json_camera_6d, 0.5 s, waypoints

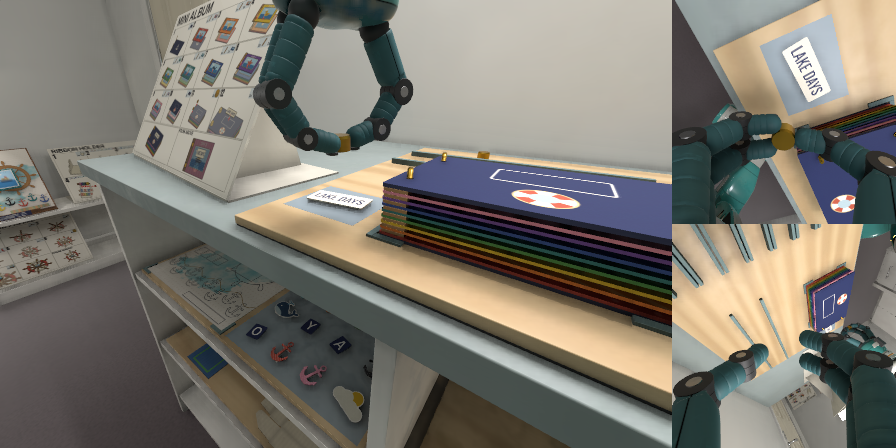R 449 -210 168, -59 69 41, -68 -15 -72, 27, tips 0 -23 145, 12 22 146, -12 21 146. L 2 -60 229, 0 91 42, 89 -20 42, 11, tips 0 17 129, 12 -10 131, -12 -13 131. Base. Head 13 25. Camera 897, 0 -91 -42
{"right": {"position": [0.449, -0.210, 0.168], "rotation": [0.437, 0.702, -0.562, -0.677, -0.154, -0.719], "gripper": 0.027, "thumb": [0.000, -0.023, 0.145], "index": [0.012, 0.022, 0.146], "middle": [-0.012, 0.021, 0.146]}, "left": {"position": [0.002, -0.060, 0.229], "rotation": [-0.465, -0.369, 0.804, 0.885, -0.197, 0.422], "gripper": 0.011, "thumb": [0.000, 0.017, 0.129], "index": [0.012, -0.010, 0.131], "middle": [-0.012, -0.013, 0.131]}, "base": [0.000, 0.000, 0.000], "head": [0.232, 0.434]}

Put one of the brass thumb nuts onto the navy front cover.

{"right": {"position": [0.449, -0.210, 0.168], "rotation": [0.437, 0.702, -0.562, -0.677, -0.155, -0.719], "gripper": 0.027, "thumb": [0.000, -0.023, 0.145], "index": [0.012, 0.022, 0.146], "middle": [-0.012, 0.022, 0.146]}, "left": {"position": [0.040, -0.080, 0.235], "rotation": [-0.725, -0.287, 0.626, 0.689, -0.307, 0.657], "gripper": 0.000, "thumb": [0.000, 0.014, 0.128], "index": [0.012, -0.009, 0.130], "middle": [-0.012, -0.010, 0.129]}, "base": [0.000, 0.000, 0.000], "head": [0.232, 0.434]}
